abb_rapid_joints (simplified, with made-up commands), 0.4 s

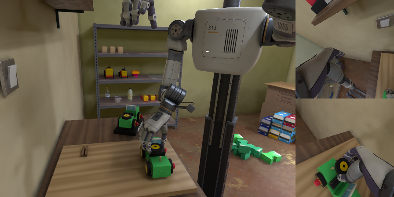R joints 0 10 -30 115 -20 -85 49, 447 -122 947, 0 0 -100, 95 -32 0, 53, tips 15 11 125, 21 80 126, 3 79 125, -12 73 122, -28 74 109. L joints 101 1 -71 69 59 -97 63, 620 -80 1386, 0 0 -100, -100 0 0, 96, tips 15 12 123, 21 -106 124, 4 -106 125, -13 -107 122, -28 -104 102. Torso joints 890. Base. Camera 1033 210 1351, -80 -51 -30, -55 84 3
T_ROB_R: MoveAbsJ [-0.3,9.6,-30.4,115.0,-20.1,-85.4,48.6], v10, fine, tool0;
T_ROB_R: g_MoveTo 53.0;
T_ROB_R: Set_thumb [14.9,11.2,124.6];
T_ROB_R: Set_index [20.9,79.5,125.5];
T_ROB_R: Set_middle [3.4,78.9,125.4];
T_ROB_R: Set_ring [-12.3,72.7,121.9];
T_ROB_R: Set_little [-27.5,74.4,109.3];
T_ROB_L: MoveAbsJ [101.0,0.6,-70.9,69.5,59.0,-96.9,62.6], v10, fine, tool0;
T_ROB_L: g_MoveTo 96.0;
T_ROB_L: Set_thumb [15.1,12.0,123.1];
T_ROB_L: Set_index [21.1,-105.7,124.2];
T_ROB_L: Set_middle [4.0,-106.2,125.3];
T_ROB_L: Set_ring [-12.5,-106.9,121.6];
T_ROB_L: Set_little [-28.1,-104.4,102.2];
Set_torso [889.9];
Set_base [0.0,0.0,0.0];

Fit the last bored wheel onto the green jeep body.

T_ROB_R: MoveAbsJ [1.8,7.8,-36.2,111.5,-25.2,-90.0,58.8], v80, fine, tool0;
T_ROB_R: g_MoveTo 38.5;
T_ROB_R: Set_thumb [15.4,28.3,122.7];
T_ROB_R: Set_index [20.3,68.3,124.3];
T_ROB_R: Set_middle [3.9,71.8,124.2];
T_ROB_R: Set_ring [-12.4,72.7,121.9];
T_ROB_R: Set_little [-27.2,74.8,109.4];
T_ROB_L: MoveAbsJ [101.0,0.5,-70.9,69.4,59.0,-96.8,62.6], v10, fine, tool0;
